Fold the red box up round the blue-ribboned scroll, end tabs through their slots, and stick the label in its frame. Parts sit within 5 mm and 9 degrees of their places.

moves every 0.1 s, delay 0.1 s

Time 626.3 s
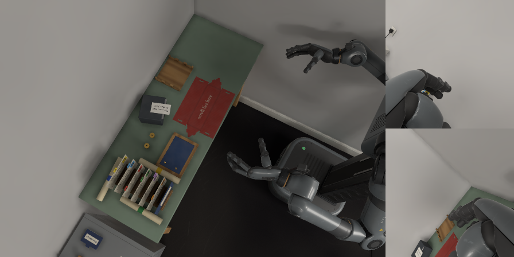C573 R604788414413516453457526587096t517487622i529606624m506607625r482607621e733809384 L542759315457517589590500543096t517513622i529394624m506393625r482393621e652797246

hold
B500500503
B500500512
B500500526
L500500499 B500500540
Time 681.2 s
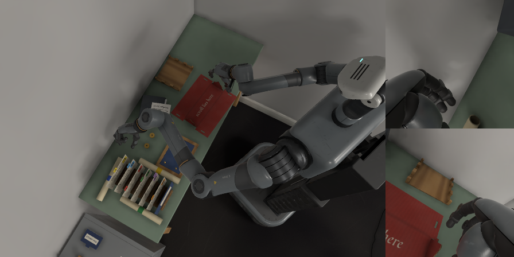C573 R528846420500600500427500568045t517505621i527588623m506544575r487540567e637803408 L423840342479579442592495460040t517481624i526425625m506425624r487460567e509789288

R499523500t500505500i500495500m500500498r500500499
R498536500t500501500i500499500m500500499r500499500
R499534500t500503500i500497500m500500499r500500499
R501524500500501500500t500505500i500495500m500500497r500500497
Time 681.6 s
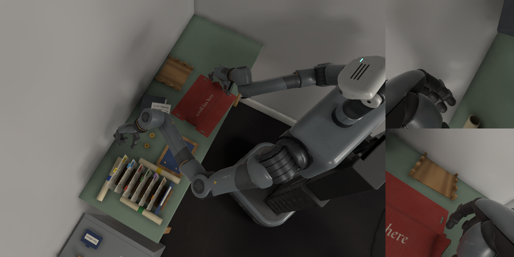C573 R527857420500600500427500568041t517507621i527585623m506544574r487540566e636804405 L423840342479579442592495460040t517481624i526425625m506425624r487460567e509789288

R501512499
Rm500500497r500500497
Rt500501500i500499500m500500497r500500497
Rm500500497r500500497
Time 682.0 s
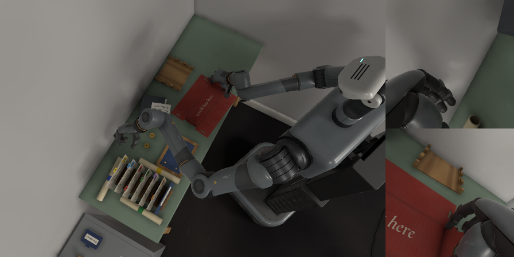C573 R527861420500600500428500569036t517510621i527583623m506544570r487540563e635805404 L423840342479579442592495460040t517481624i526425625m506425624r487460567e509789288

Rm500500497
Ri500498500r500501499
Rm500500501r500501500
Rt501501500r500501501
Rm500500502
Rr500500501
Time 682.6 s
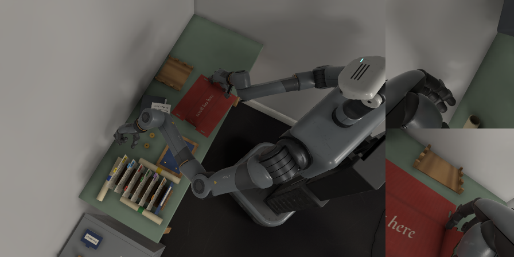C573 R527861420500600500428500569037t517510621i527583623m506544569r487541561e636805404 L423840342479579442592495460040t517481624i526425625m506425624r487460567e509789288

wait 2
Ri500499500
Rt500501500i500499500
Rt500500501i500501501
Rt500499501i500502503
hold
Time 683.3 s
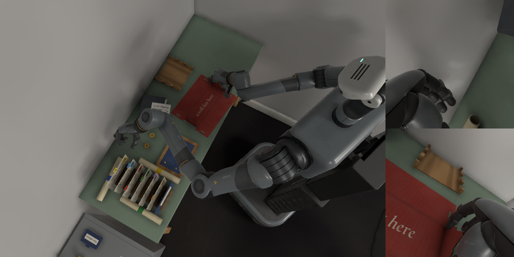C573 R527861420500600500428500569038t517509622i527585624m506544569r487541562e636805404 L423840342479579442592495460040t517481624i526425625m506425624r487460567e509789288

Rt500499501
R500501501
R501499500
R501497500t500499497i500505499m500500506r500499505
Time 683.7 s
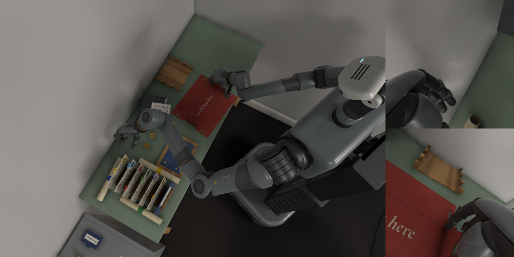C573 R527861420500600500428500569040t517508623i527585626m506544569r487541562e636805404 L423840342479579442592495460040t517481624i526425625m506425624r487460567e509789288

Rt500500493
Rm500500504
Rt500501499i500497499
Rt500507502i499488497m500500497r500500498
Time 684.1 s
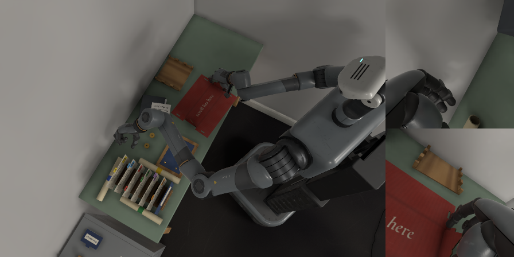C573 R528860420500600500428500569041t517509617i527589624m506544575r487540566e636805404 L423840342479579442592495460040t517481624i526425625m506425624r487460567e509789288

Rt500500498i500497494m500501500r500500501
Ri500500493m500500501r500500501
Rt500501499i500500501m500500501r500500501
R500501500t501505499i500496501m500500498r500500497
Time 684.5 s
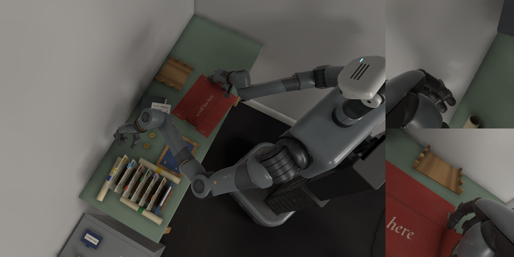C573 R527860420500600500428500569037t517510616i527583619m506544575r487540567e636805404 L423840342479579442592495460040t517481624i526425625m506425624r487460567e509789288

R500503500t500499499i500500497m500500501r500501500
R500503500t500501493i500499492m500500501r500500501
Rt500499500i500503501
Rt500505498i500497500m500500498r500500499
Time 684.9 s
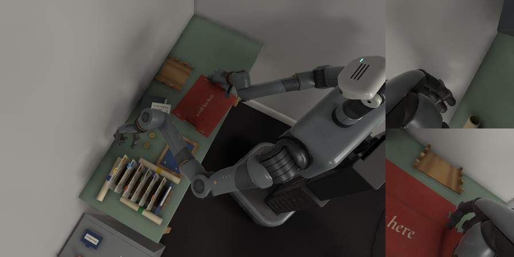C573 R527861420500600500428500569033t517512612i527581615m506544575r487540567e636805404 L423840342479579442592495460040t517481624i526425625m506425624r487460567e509789288

Rt500506499i500494499m500500497r500500497
Rt500502494i500498493m500500501r500500501
Rt500499500i500501500m500500501r500500501
Rt500501502i500500503m500500499r500500499
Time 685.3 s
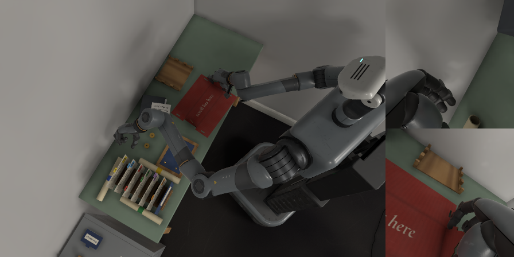C573 R527861420500600500428500569031t517514610i527580613m506544574r487540566e636805404 L423840342479579442592495460040t517481624i526425625m506425624r487460567e509789288

Rt500504500i500496500m500500497
Rt501505497i500494497m500500497r500500497
Ri500496497m500500497
Rr500501498
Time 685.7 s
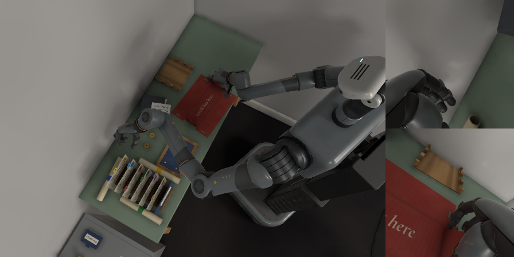C573 R527861420500600500428500569030t517515610i527579614m506544571r487540563e636805404 L423840342479579442592495460040t517481624i526425625m506425624r487460567e509789288

Rt500504499m500500498r500501498
hold
R501500499
hold
R500499499
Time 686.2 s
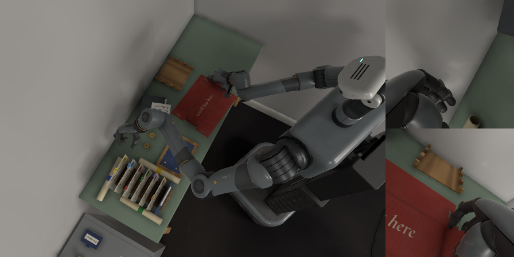C573 R528861420500600500428500569030t517515609i527579614m506544569r487541561e636805404 L423840342479579442592495460040t517481624i526425625m506425624r487460567e509789288

hold
hold
R502498499504500506500
R504496498508500512500
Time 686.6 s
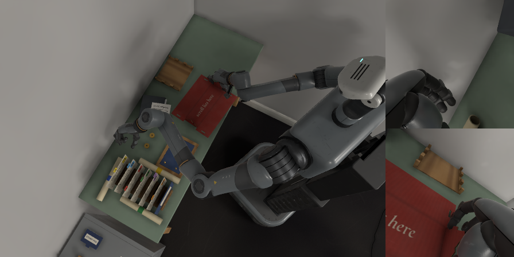C573 R528861420500600500428500569030t517515609i527579614m506544569r487541561e636805404 L423840342479579442592495460040t517481624i526425625m506425624r487460567e509789288

R505496496509500513500
R505496496509500513500i500496499e520503495
R505497496510499514500t501504500i500495499m500500499r500500499
R505497497510499514500
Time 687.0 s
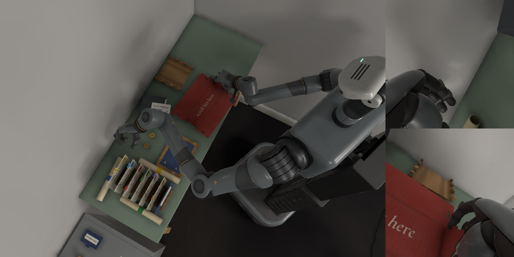C573 R529858419479597514430475567029t517516609i527579614m506544569r487541561e646807401 L423839342479579442592495460040t517481624i526425625m506425624r487460567e509789288

R505498497509500514500t501505499i500494498
R506498496509500514500t501506499i500493498m500500499r500500499
R506499496510500514500i499492498
R506501496510500514500t501507499i499490496m500500498r500500499
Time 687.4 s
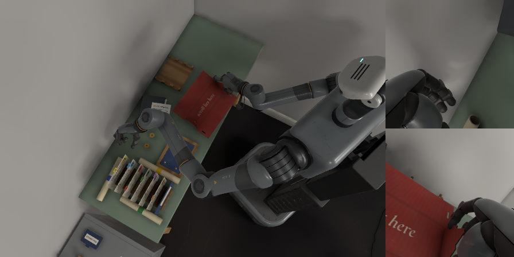C573 R530856418461588527438452562028t517517608i527580614m506544568r487541560e653808397 L423840342479579442592495460040t517481624i526425625m506425624r487460567e509789288

R506501496510499514500t501508498i499489495r500501499
R506501496510499514500
R506501496510500514500t501509499i499487496m500501499r500501498
R506501497509500513500
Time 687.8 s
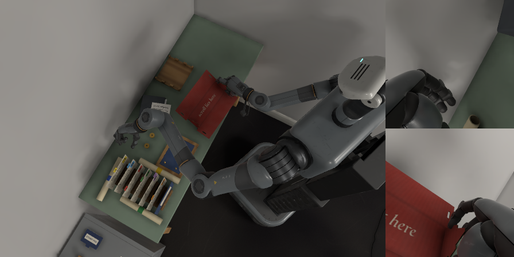C573 R532856417446575538448435555028t517517608i527580613m506544566r487542559e655808397 L423840342479579442592495460040t517481624i526425625m506425624r487460567e509789288

R504501498505499508500t502510499i499486496m500500498
R501502500
R497502503497500496500
R495502505493501490500
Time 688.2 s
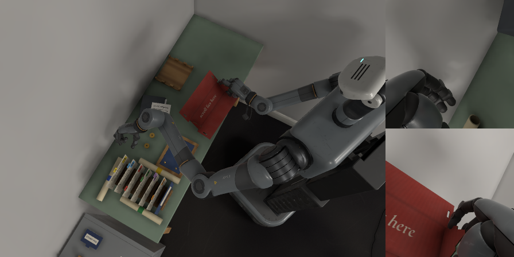C573 R533855415438565543456425550027t517518608i527579613m506545564r486543557e654807398 L423840342479579442592495460040t517481624i526425625m506425624r487460567e509789288

R494501505492501487500
R495501505492500487500
R495501504491500487500
R495501504491501487500e492502498
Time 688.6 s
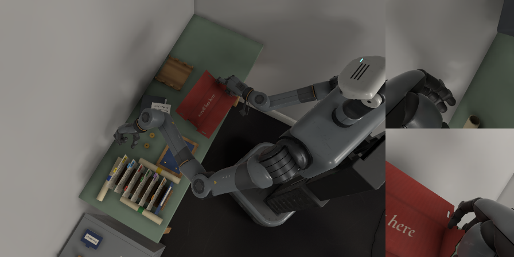C573 R531857417453582533442443559027t517518608i527579612m506544564r486543557e654809394 L423840342479579442592495460040t517481624i526425625m506425624r487460567e509789288

R495502504491500487500
R494503504491500487500
R494503504491501487500
R496503503491501486500
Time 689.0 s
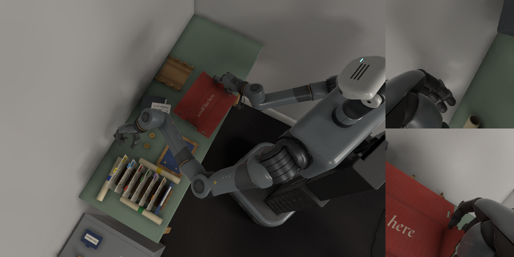C573 R529858419470593520433465565027t517518608i527579612m506544564r486543557e648809396 L423840342479579442592495460040t517481624i526425625m506425624r487460567e509790288

R496503503491500486500
R496503504491500487500
R496504504491500487500
R496504502491500487500e479493510
